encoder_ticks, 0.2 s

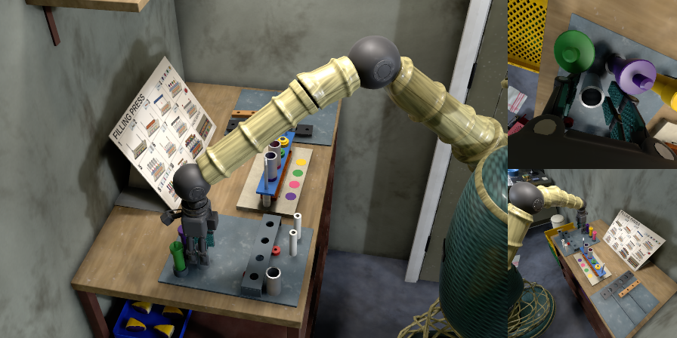R joints 137 -13 28 77 -11 -60 30, 795 151 68, 0 0 -100, 8 -100 0, 50. Torso joints 475. Camera 405 997 1140, 21 -72 -66, -97 -25 -3
3611,1903,2364,2930,1920,1369,2386,50,475

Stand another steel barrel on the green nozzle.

3610,1902,2363,2930,1920,1370,2386,28,475
